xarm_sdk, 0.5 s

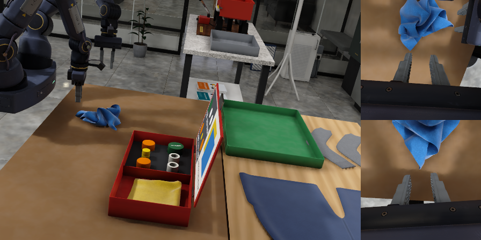R 311 -26 913, 1 0 -100, 16 -99 0, 33. L 396 80 1032, 5 -26 -97, -99 -17 0, 30. Base. Camera 733 -1647 1573, 0 92 -39, 99 6 13
right.set_servo_cartesian([311.0, -26.3, 913.0, -179.9, -0.5, 9.3])
right.set_gripper_position(252)
left.set_servo_cartesian([395.8, 79.5, 1031.7, -179.9, -15.1, -80.2])
left.set_gripper_position(230)
base.move(0.0, 0.0, 0.0)

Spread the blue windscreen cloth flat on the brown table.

right.set_servo_cartesian([306.6, -22.3, 907.6, -180.1, 0.0, 6.1])
left.set_servo_cartesian([395.9, 79.3, 1031.7, -179.8, -15.1, -80.2])
base.move(0.0, 0.1, 0.0)
